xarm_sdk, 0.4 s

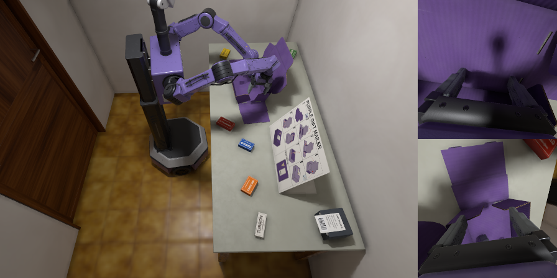R 553 -172 109, -22 1 -97, -97 4 22, 94. L 582 14 17, 18 -1 -98, 3 100 0, 94. Base. Camera 113 -1143 1193, 7 53 -85, 99 -16 -1
right.set_servo_cartesian([552.8, -172.0, 109.2, 167.2, -0.1, -92.5])
right.set_gripper_position(849)
left.set_servo_cartesian([582.2, 14.3, 16.9, -180.0, 10.1, 178.0])
left.set_gripper_position(850)
base.move(0.0, 0.0, 0.0)

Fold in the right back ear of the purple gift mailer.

right.set_servo_cartesian([531.6, -167.0, 88.5, 173.2, 0.2, -92.5])
right.set_gripper_position(850)
left.set_servo_cartesian([582.2, 14.2, 0.7, -180.0, 10.0, 178.0])
